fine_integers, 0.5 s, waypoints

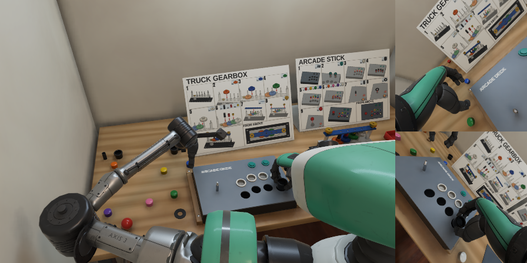R 459 37 75, 0 0 -100, 79 61 0, 23, tips 15 28 124, 23 66 125, 6 66 125, -10 42 57, -22 42 51. L 497 329 120, 0 0 -100, -99 -12 0, 48, tips 15 -15 124, 24 -78 126, 6 -78 125, -9 -40 66, -21 -39 60. Base. Camera -183 212 789, 77 11 -63, 12 -99 -2
45885,3686,7528,13774,28210,12,2256,1498,2806,12380,2346,6564,12517,639,6559,12465,-969,4227,5653,-2180,4163,5112,49747,32916,11973,23465,-20888,-34,4763,1486,-1530,12422,2388,-7813,12555,634,-7774,12534,-937,-4014,6564,-2087,-3906,5954,0,0,0

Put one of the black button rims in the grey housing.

46089,3663,6692,13777,28209,17,781,1604,3911,12105,2258,6016,12386,628,6029,12289,-981,4166,5675,-2119,4085,5193,49764,32918,11958,23464,-20886,-36,4728,1505,-1526,12388,2377,-7837,12554,640,-7829,12530,-939,-4015,6573,-2064,-3906,5948,1,-3,0
